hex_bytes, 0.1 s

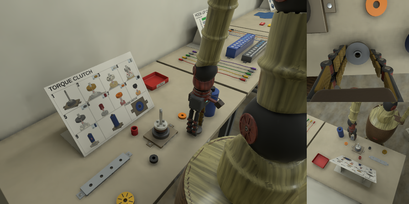R 177 613 635, 0 100 0, 66 0 76, 54. Base. Camera 638, -1 60 80, 100 2 0

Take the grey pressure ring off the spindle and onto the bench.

8058088048028047F983E800800800
